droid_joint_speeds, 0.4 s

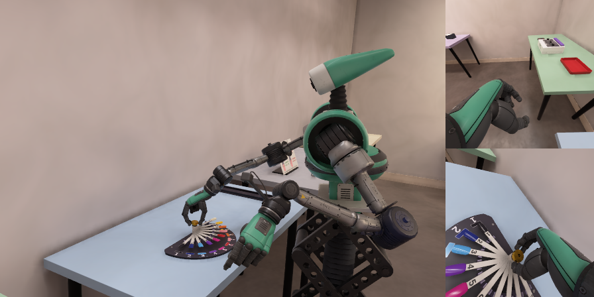R joints 60 14 -80 80 26 -65 60, 533 57 74, -1 -1 -100, 98 22 -1, 26, tips 14 27 124, 24 68 125, 5 68 126, -10 42 56, -22 42 51. L joints -39 22 58 135 24 -74 84, 261 582 220, 54 1 -84, 5 -100 2, 21, tips 15 -22 124, 15 -72 125, 7 -44 74, -9 -40 66, -21 -39 60. Torso joints 291. Base. Camera 64 1428 677, 25 -95 -20, -96 -27 4

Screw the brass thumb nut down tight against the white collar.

[0.22, 0.13, -0.12, -0.33, 1.61, 0.72, -2.43, 0.73, 0.003, 0.005, 0.002, 0.000, -0.006, 0.000, 0.003, -0.010, 0.000, 0.001, -0.006, 0.027, 0.001, -0.007, 0.023, 0.00, 0.00, -0.01, 0.00, -0.01, 0.00, 0.00, 0.77, 0.000, 0.000, 0.000, 0.000, 0.000, 0.000, 0.000, 0.000, 0.000, 0.000, 0.000, 0.000, 0.000, 0.000, 0.000, 0.002, 0.000, 0.000, 0.000]
